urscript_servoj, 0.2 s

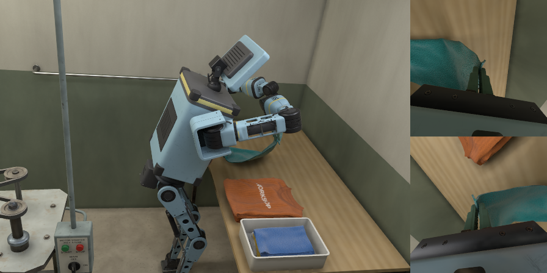R joints 127 11 -101 107 83 -89 29, 457 -14 1050, 38 -15 -91, -83 38 -41, 6. L joints 97 44 -66 108 71 -87 -57, 546 183 1051, 38 -17 -91, 81 -41 42, 4. Torso joints 461. Base. Camera -372 -1667 1981, 22 85 -47, 97 -20 11
servoj([2.2166, 0.1904, -1.7541, 1.8590, 1.4431, -1.5595, 0.5076]) # right
rq_move(241) # right
servoj([1.6943, 0.7671, -1.1599, 1.8814, 1.2398, -1.5099, -0.9921]) # left
rq_move(245) # left
set_torso([0.461])
set_base([0.000, 0.000, 0.0000])

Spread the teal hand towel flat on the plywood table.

servoj([2.2726, 0.1996, -1.7346, 1.8742, 1.4349, -1.5832, 0.4288]) # right
rq_move(238) # right
servoj([1.7201, 0.7949, -1.1225, 1.9522, 1.2233, -1.5310, -0.8782]) # left
rq_move(255) # left
set_base([0.000, 0.000, -0.0001])
